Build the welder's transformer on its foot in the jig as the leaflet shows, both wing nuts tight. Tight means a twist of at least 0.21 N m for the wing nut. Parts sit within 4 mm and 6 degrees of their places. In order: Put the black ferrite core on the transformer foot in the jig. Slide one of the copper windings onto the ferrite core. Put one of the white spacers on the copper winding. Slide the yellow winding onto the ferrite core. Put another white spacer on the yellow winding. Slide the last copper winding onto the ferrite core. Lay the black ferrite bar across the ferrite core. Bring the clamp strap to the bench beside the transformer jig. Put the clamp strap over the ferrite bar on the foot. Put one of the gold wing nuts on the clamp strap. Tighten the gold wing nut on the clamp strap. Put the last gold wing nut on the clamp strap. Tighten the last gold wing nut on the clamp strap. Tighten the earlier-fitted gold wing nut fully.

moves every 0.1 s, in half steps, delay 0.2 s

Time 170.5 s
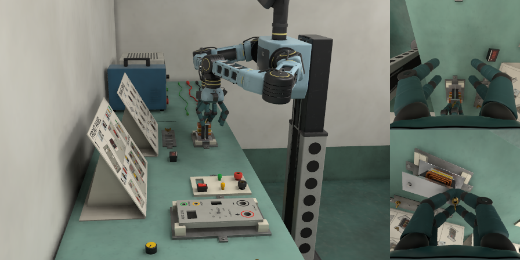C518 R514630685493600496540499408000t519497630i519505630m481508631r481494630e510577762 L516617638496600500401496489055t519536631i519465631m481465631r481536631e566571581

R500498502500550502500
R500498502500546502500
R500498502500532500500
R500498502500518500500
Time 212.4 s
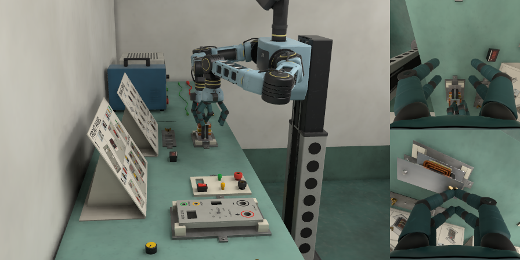C518 R509630683499600498541499409000t519493628i519506627m481506627r481494627e509575759 L516617638496600500401496489055t519536631i519465631m481465631r481536631e566571581

R500502508500536500500t500503499i500494497m500494497r500506497
R500502508500536502500
R500502508500536502500t500493503i500507503m500507503r500493503
R500502508500536502500t500497501i500501501m500501501r500499501
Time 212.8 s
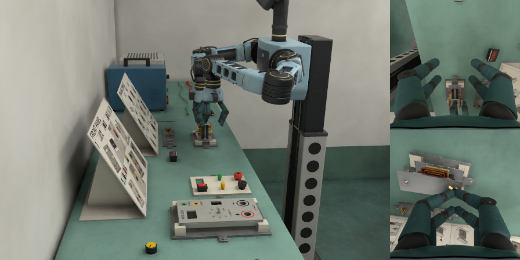C518 R509630683499600499524499403000t518493628i519506627m481506627r481494628e509575760 L516617638496600500401496489055t519536631i519465631m481465631r481536631e566571581

R500502510498536500500t500501500i500495499m500494498r500506498
R502502510498536500500t500504498i500491496m500489495r500512495
R502502510500536500500t500504499i500491497e500498508
R502502510500536500500i500493497m500493497r500508497
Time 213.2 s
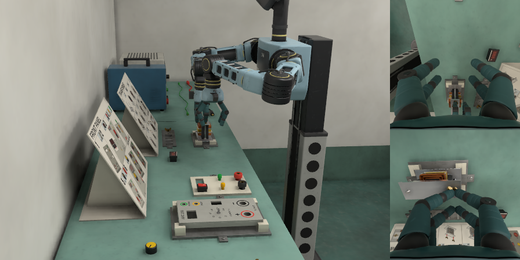C518 R508630684498600498503498400000t518492628i519507628m481506628r481494628e510576761 L515617638496600500401496489055t519536631i519465631m481465631r481536631e566571581

R502502510500536500500t500502500i500494498m500494498r500506498
R502502510500536502500i500495498m500495498r500505498
R504502508500536502500t501500500i500497499m500497499r500503499
R504504508500536500500t500498501i500499500m500499500r500501500
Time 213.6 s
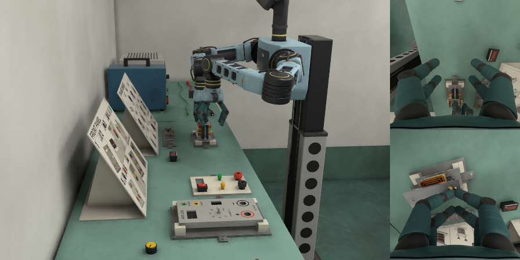C518 R508630685498600498482498402000t518493629i519507628m481507629r481494629e509576763 L516617638496600500401496489055t519536631i519465631m481465631r481536631e566571581

R504504508500536500500t500497501i500501500m500501500r500499500
R504502508500536500500t500496501i500503501m500502500r500498500
R504502510502536500500t501496502m500502501r500497501
R506502510500536500500i500502501r500499500
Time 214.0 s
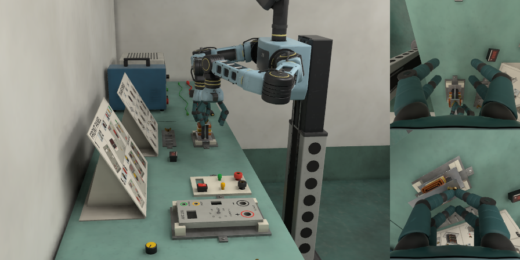C518 R508630685498600499462498408000t518492629i519507628m481508629r481493629e510577763 L515617638496600500401496489055t519536631i519465631m481465631r481536631e566571581

R506502508500534500500t500501500i500497499m500496498r500504498
R506502508500534500500t500503499i500495499m500495498r500505498
R504500508500536500500
R506500508500536500500t500502500i500496499m500498500r500502500
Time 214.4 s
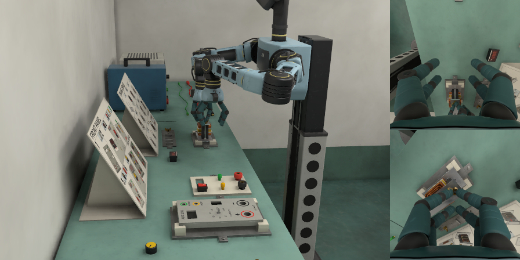C518 R509630686498600499442498419003t518490630i519509629m481507629r481494629e510577764 L515617638496600500401496489055t519536631i519465631m481465631r481536631e566571581

R506500508500536500500
R506500506500534500500t500501500i500498499m500499500r500501500
R506500506500534500500t500499500i500499500m500501500r500499500e500498502
R506500506500534500500i500500501
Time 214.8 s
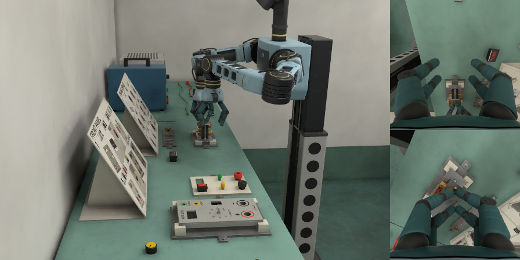C518 R509630687498600500428498431002t518491630i519509630m481507629r481493629e510578765 L515617638496600500401496489055t519536631i519465631m481465631r481536631e566571581

R506500506500536500500i500501501m500502501r500498501
R506500506502536500500t500499500r500498501
R506500506500536500500m500502501r500498501
R506500506500534500500t500499501r500498501
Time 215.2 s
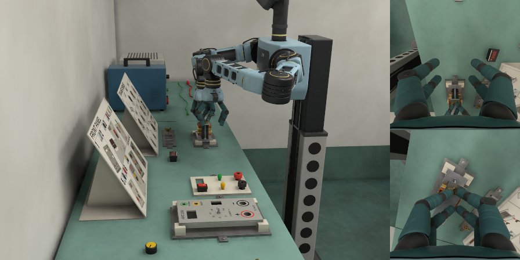C518 R509630687498600500415499448004t518490630i519510631m481509630r481492630e510578766 L515617638496600500401496489055t519536631i519465631m481465631r481536631e566571581

R506500506500534500500i500501500
R508500504500534500500
R508500504500536500500r500499500
R508500504500536500500
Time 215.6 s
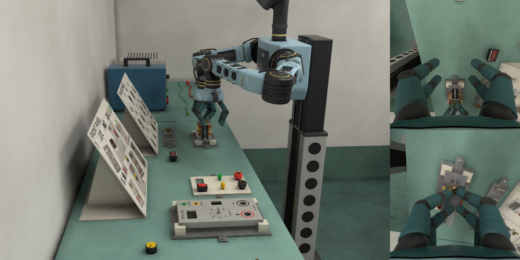C518 R510630688498600501406499466006t518488631i519511631m481510630r481490631e510579766 L516617638496600500401496489055t519536631i519465631m481465631r481536631e566571581

R508500504500536500500r500499500
R508500504500534500500m500501500
R508500504500534500500
R506500504500534500500
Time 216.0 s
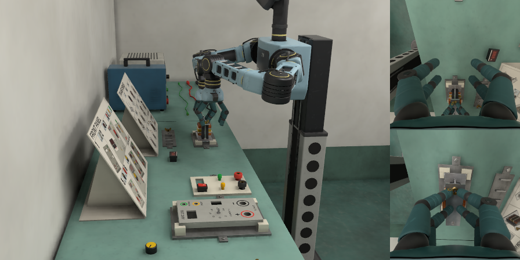C518 R511630688499600501401499487006t518488631i519511631m481510630r481489631e510580766 L515617638496600500401496489055t519536631i519465631m481465631r481536631e566571581

R508500502500534500500
R508500502500536500500e500498498
R508500502500536500500
R508500502500536500500
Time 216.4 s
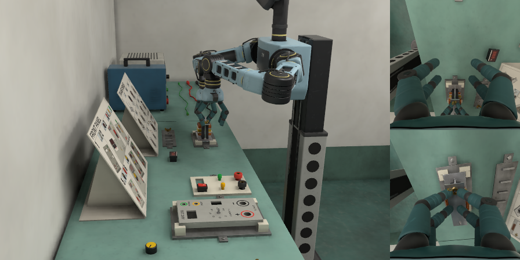C518 R511630688499600501401499510007t518488631i519511631m481511630r481489631e511581766 L515617638496600500401496489055t519536631i519465631m481465631r481536631e566571581

R508500502500534500500
R508498502500534500500
R508500502500534500500
R508500500500536500500
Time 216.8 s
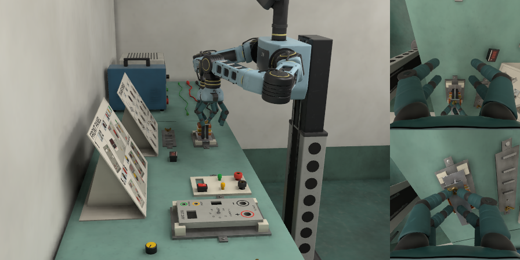C518 R512630688499600502404499528007t518488631i519511631m481511630r481489631e511581766 L515617638496600500401497489055t519536631i519465631m481465631r481536631e566570581

R508500500500536500500
R508500500500536500500
R508500500500534500500
R506500500500534500500
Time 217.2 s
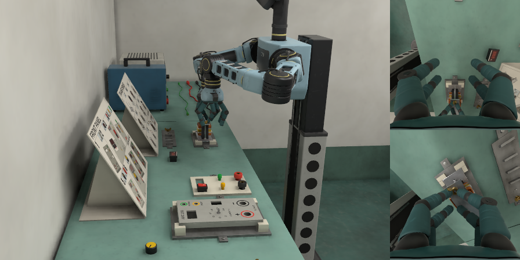C518 R513630688500600502412499548007t518488631i519511631m481511630r481489631e511583765 L515617638496600500401496489055t519536631i519465631m481465631r481536631e566570581

R506500500500534500500
R506500500500534500500
R506500500500534500500
R506500500500524500500
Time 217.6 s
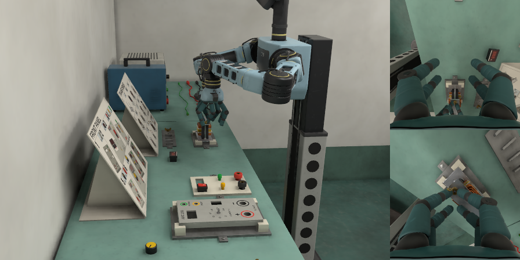C518 R513630688500600502425499567007t518488631i519511631m481511630r481489631e511584764 L515617638496600500401496489055t519536631i519465631m481465631r481536631e566570581

hold
hold
hold
hold
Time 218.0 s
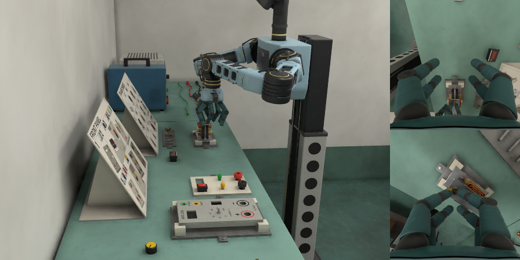C518 R514630688500600502431499572007t518488631i519511631m481511630r481489631e511584764 L515617638496600500401497489055t519536631i519465631m481465631r481536631e566570581

Rt501499500i500501501m500502501r500498501
Rt500493500i500507501m500507501r500493501
Rt500488500i500513501m500513501r500487501
Rt500487500i500514500m500514500r500486500
Ri500511500
Ri500505500
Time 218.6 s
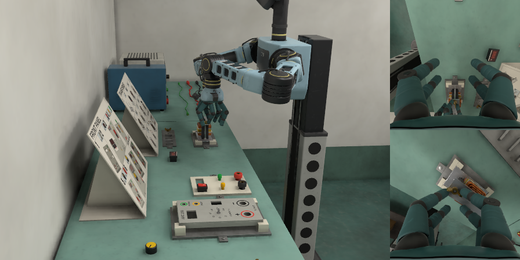C518 R514630688501600502431499572028t518477631i519522632m481522631r481479632e511584764 L515617638496600500401496489055t519536631i519465631m481465631r481536631e566570581

Rm500502500
hold
R496498500500492500500
R490498494500476500500
R484498487500464502500
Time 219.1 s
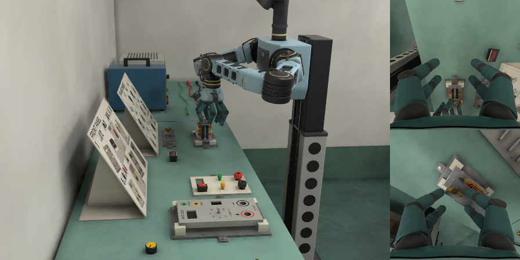C518 R514630688501600502430499572037t518473631i519527632m481527631r481473631e511584764 L515617638496600500401496489055t519536631i519465631m481465631r481536631e566570581

R483498483500456502500
R486498486498438500500e494482488
R494500492498408500500
R498500498498384500500
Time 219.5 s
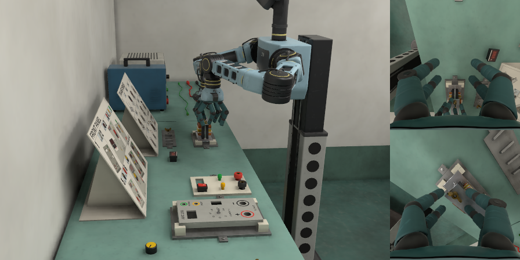C518 R511630685500600502414499552037t518473631i519527632m481527631r481473631e511582761 L515617638496600500401496489055t519536631i519465631m481465631r481536631e566571581

R502500502500370502500
R502498502500364502500
R502498502500362500500
R502498502500362500500e496482500
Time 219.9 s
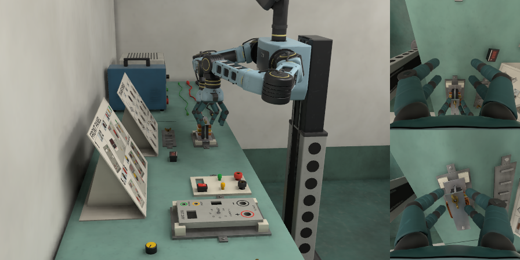C518 R511630683498600501402498482037t518473631i519527632m481527631r481473631e510580761 L515617638496600500401496489055t519536631i519465631m481465631r481536631e566571581

R502498502500362500500
R502498502500362500500
R502500504500362500500
R502500504500364500500e498484500
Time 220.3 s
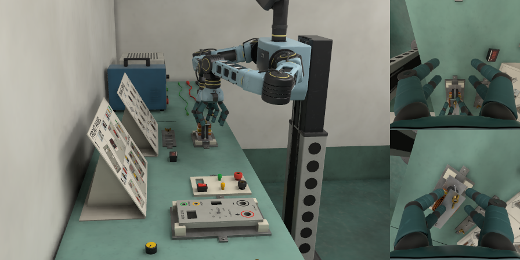C518 R512630683498600500438498421037t518473631i519527632m481527631r481473631e510577762 L515617638496600500401496489055t519536631i519465631m481465631r481536631e566571581

R502500502500364500500
R502498502500362502500
R502498502500362502500
R498498498500378502500
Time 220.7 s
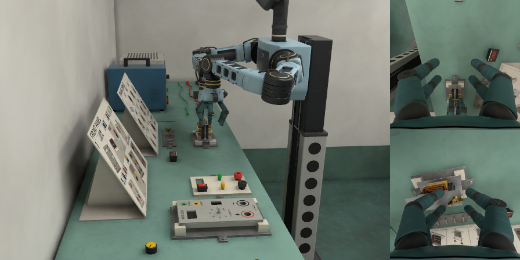C518 R513630684499600498515498401037t518473631i519527632m481527631r481473631e509575762 L515617638496600500401496489055t519536631i519465631m481465631r481536631e566571581

R494500490500408500500
R491500484500434500500
R489500480500448500500
R493498482500460502500
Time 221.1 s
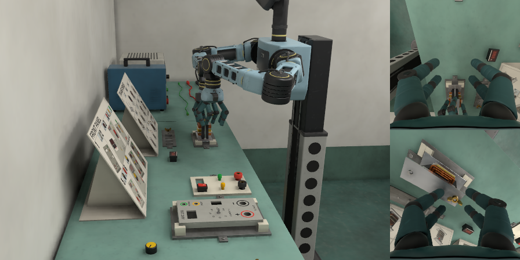C518 R512630684500600497576498435037t518473631i519527632m481527631r481473631e509574760 L515617638496600500401496489055t519536631i519465631m481465631r481536631e566571581

hold
hold
R502498502500498500500
R502500502
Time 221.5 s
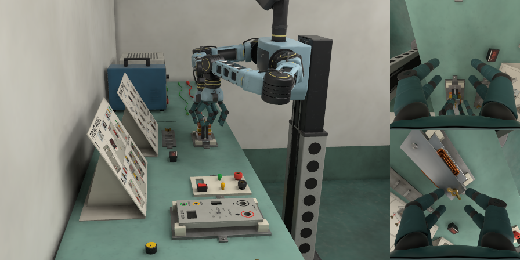C518 R511630682500600498586499449037t518473631i519527632m481527631r481473631e509574758 L515617638496600500401496489055t519536631i519465631m481465631r481536631e566571581

hold
Rt500506500i500493500m500494500r500507500
Rt500512500i500487500m500488500r500513500
R500498502t500512500i500487500m500488500r500513500
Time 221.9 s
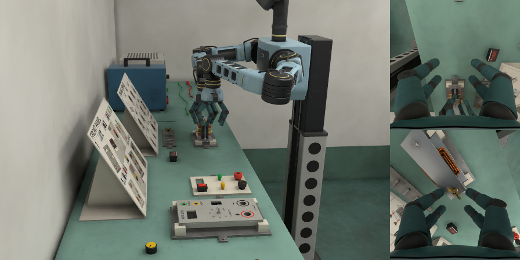C518 R511630682500600498586499449037t518473631i519526632m481526631r481473631e509574757 L515617638496600500401496489055t519536631i519465631m481465631r481536631e566571581

Rt500504499i500494498m500495498r500506498
Rt500510496i500484494m500484494r500515494
Rt500503499i500495498m500496499r500505499
Rt500509497i500487495m500488496r500512496
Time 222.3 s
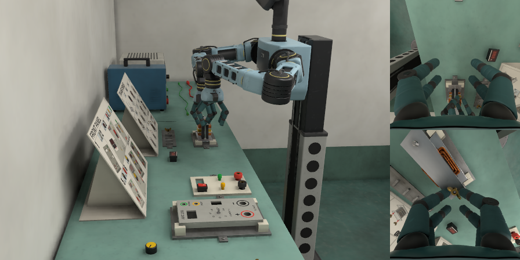C518 R511630681500600498586499449013t518485631i519514631m481515630r481486631e509574757 L515617638496600500401496489055t519536631i519465631m481465631r481536631e566571581

Rt500514494i500478489m500483492r500518491
Rt500515493i500476487m500481490r500519489
Rt500511496i500482491m500487493r500513493
R502500502500502500500t500506498i500488495m500490495r500510495
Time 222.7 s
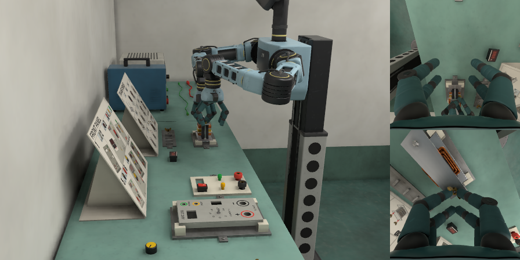C518 R511630681500600498586499449000t518493628i519506628m481506628r481495628e509574757 L516617638496600500401496489055t519536631i519465631m481465631r481536631e566571581

R500500504500512500500t500504499i500492497m500493497r500507497e500494502
R498502504500524500500t500501500i500495498m500496499r500504499
R496502506498534500500t500500501i500498500m500499500r500501500
R496502506498538500500t500498501i500500501m500501500r500499500
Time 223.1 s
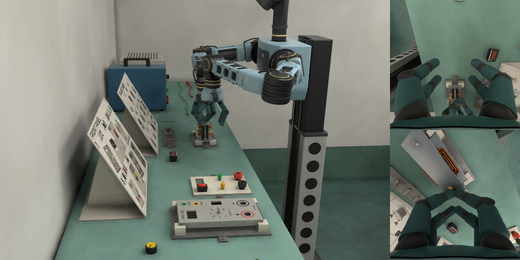C518 R511630681500600498584499446000t518493628i519505628m481506628r481495628e509573757 L515617638496600500401496489055t519536631i519465631m481465631r481536631e566571581

R496502506500538500500i500502501m500502501r500498501
R496502506500538500500t501496501i500503501m500503501r500497501
R496502508500538502500i500504501m500503501r500497501
R498502508500538502500t501496502m500503501r500497501
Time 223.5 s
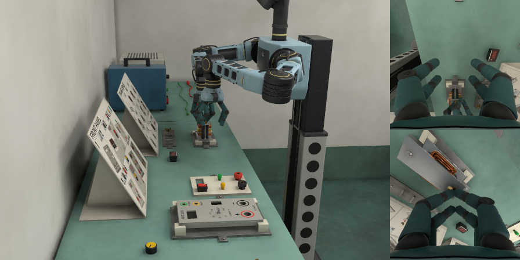C518 R510630682500600498571499429000t518492629i519506629m481508629r481493629e509574758 L516617638496600500401496489055t519536631i519465631m481465631r481536631e566570581

R498502508500538500500i500505502m500503501
R498502508500538500500t500495502r500498501
R498502508498540500500
R498502508498540500500
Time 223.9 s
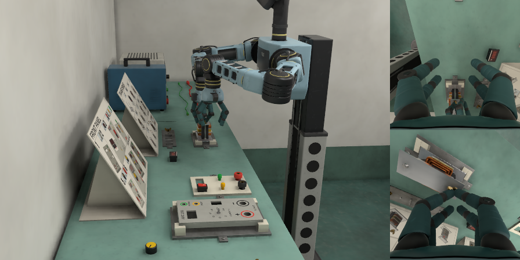C518 R509630682499600498553499416000t518492629i519506629m481512630r481490630e509574759 L515617638496600500401496489055t519536631i519465631m481465631r481536631e566570581

R498502510500538500500i500505502m500501500r500499500
R498502510500538500500e500498506
R498502510500538502500r500499500
R498502510500538502500
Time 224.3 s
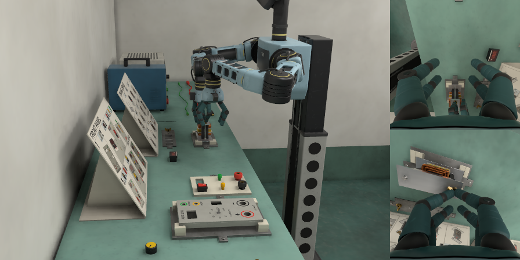C518 R509630683499600498530498405000t518492629i519506629m481513630r481489631e509575760 L516617638496600500401496489055t519536631i519465631m481465631r481536631e566570581

R500502510500538500500i500504502r500501500
R500502510500540500500t501496502m500499500
R500502510500540500500
R500502510500538502500
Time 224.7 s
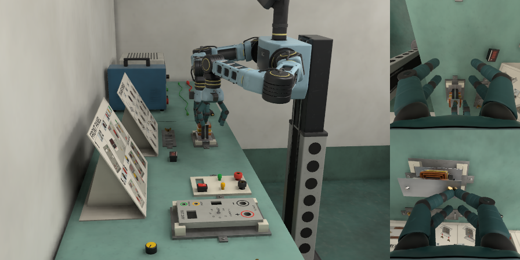C518 R508630684499600498511498401000t518492629i519506629m481513630r481489631e510575761 L516617638496600500401496489055t519536631i519465631m481465631r481536631e566570581

R500504510500538500500
R502504510500538500500m500501500r500499500
R502504510500538500500t500495502i500505502
R502504510500538500500
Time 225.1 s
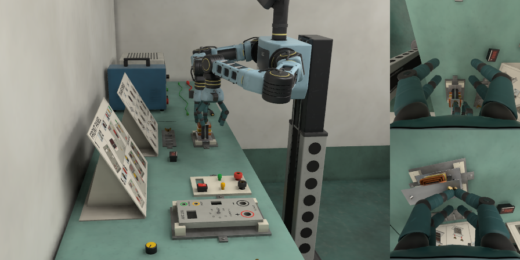C518 R508630684498600499485498401000t518492629i519506629m481512630r481489631e510576762 L516617638496600500401496489055t519536631i519465631m481465631r481536631e566570581

R502502510500540500500
R504502510500540502500e500498506
R504502510500538502500t501495502
R504502510500538500500
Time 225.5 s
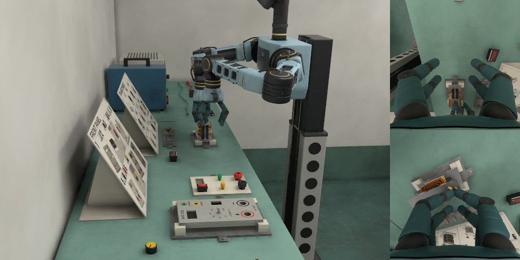C518 R508630685498600499466498406000t518492629i519506629m481513630r481488631e510576763 L516617638496600500401496489055t519536631i519465631m481465631r481536631e566570581

R504502510500538500500
R504502510500538500500
R506502510502538500500
R506502510502538500500
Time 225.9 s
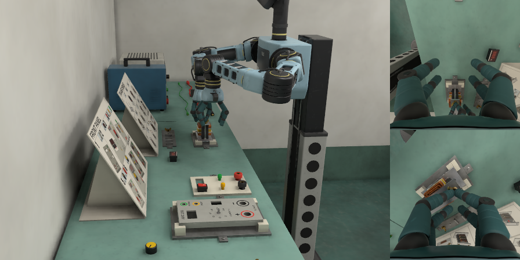C518 R508630686498600499446498416000t518492629i519506629m481513630r481488631e510577764 L516617638496600500401496489055t519536631i519465631m481465631r481536631e566570581

R506502510500540500500
R506502510500540500500
R506502510500538500500
R508502508502538500500
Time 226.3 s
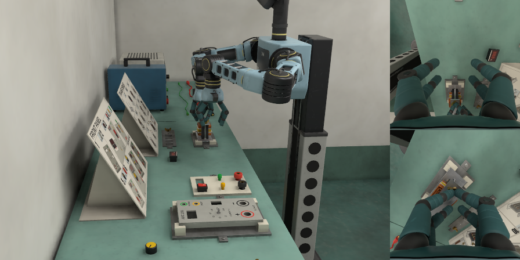C518 R509630687498600500426498433000t518492629i519506629m481513630r481488631e510578765 L515617638496600500401496489055t519536631i519465631m481465631r481536631e566570581

R508502508502538500500
R508502508500538500500e498500502
R508502508500538500500
R508502508500538500500
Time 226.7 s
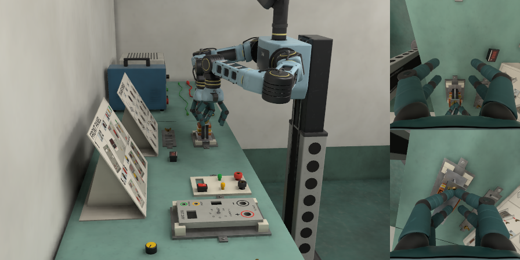C518 R509630687498600500414499448000t518492629i519506629m481513630r481488631e510578766 L515617638496600500401496489055t519536631i519465631m481465631r481536631e566570581

R510502508500538500500
R510502508500538500500
R510502506500538500500
R510502506502538500500
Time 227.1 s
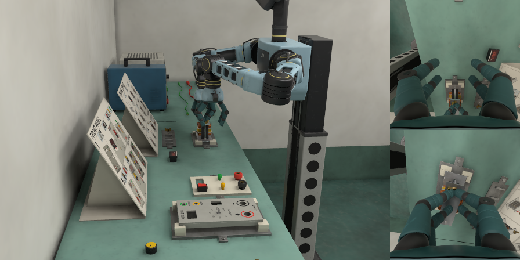C518 R510630688498600500405498469000t518492629i519506629m481513630r481488631e510579766 L515617638496600500401496489055t519536631i519465631m481465631r481536631e566571581

R510502506502538500500
R510502506502538500500
R510502506500538500500
R510502504500538500500
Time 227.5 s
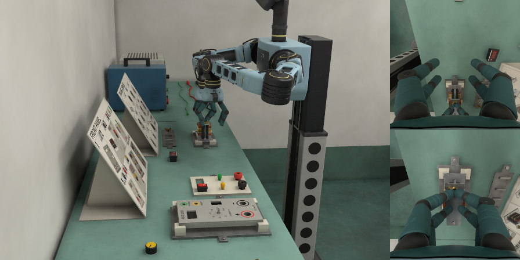C518 R511630688498600501400498491000t518492629i519506629m481513630r481488631e510580766 L515617638496600500401496489055t519536631i519465631m481465631r481536631e566571581

R510502504500540498500
R510502504500540498500
R510502504500538500500
R510502502500538500500
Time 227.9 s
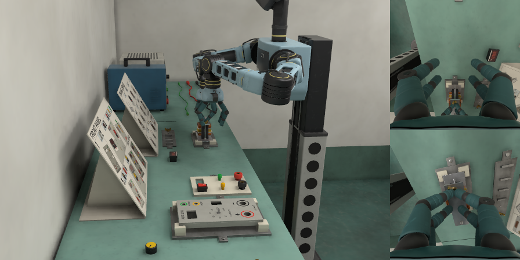C518 R511630688499600501401499517000t518492629i519506629m481513630r481488631e510581766 L515617638496600500401496489055t519536631i519465631m481465631r481536631e566571581

R510502502502538500500
R510502502502538498500
R510502502500538498500e502500496
R510502502500536500500
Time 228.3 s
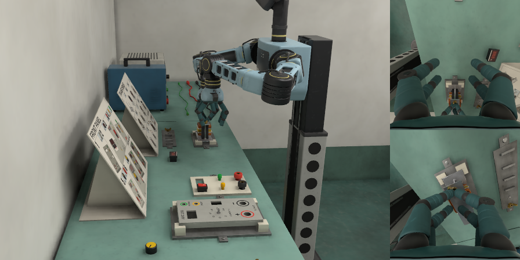C518 R512630688499600501408499538000t518492629i519506629m481513630r481488631e511582765 L515617638496600500401496489055t519536631i519465631m481465631r481536631e566571581

R508502502500526500500
hold
hold
hold
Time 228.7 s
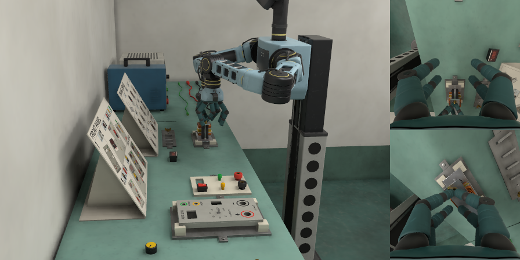C518 R513630688499600501415499553000t518492629i519506629m481513630r481488631e511582765 L515617638496600500401497489055t519536631i519465631m481465631r481536631e566570581

hold
R502498502500500500500
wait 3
Rt500494502i500506502m500501501r500499501
Rt500490502i500511502m500505501r500494501
Rt501484502i500517502m500511501r500488501
Rt501482502i500520502m500512500r500487500
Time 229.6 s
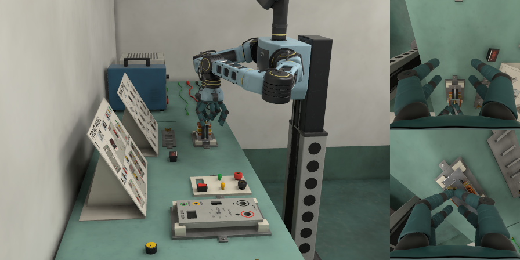C518 R513630688500600501416499554000t518492629i519506629m481514631r481488631e511582765 L515617638496600500401496489055t519536631i519465631m481465631r481536631e566570581

Rt501484502i500518502
Rt500494500i500508500
hold
hold
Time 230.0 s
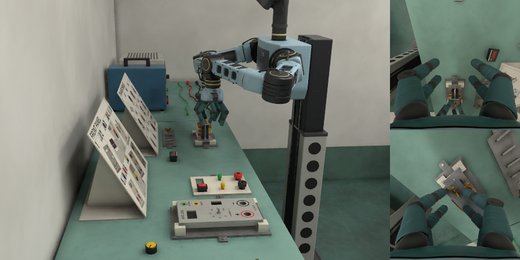C518 R513630688500600501416499553035t519474631i519525631m481525631r481475631e511582765 L516617638496600500401496489055t519536631i519465631m481465631r481536631e567570581

R500500500500494500500r500499500
R496502494500480500500
R492502488500466500500
R489500482500458500500
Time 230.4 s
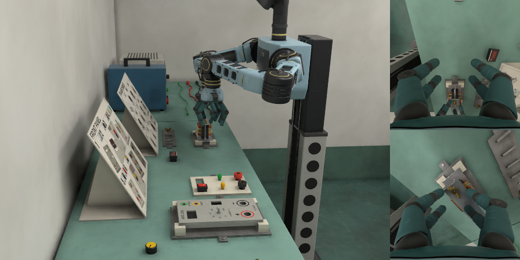C518 R512630687500600501413499550037t519473631i519527631m481526631r481474631e511582765 L515617638496600500401496489055t519536631i519465631m481465631r481536631e566570581

R491500482500444500500
R494500490500418500500
R498500496500392502500
R502498500500376502500
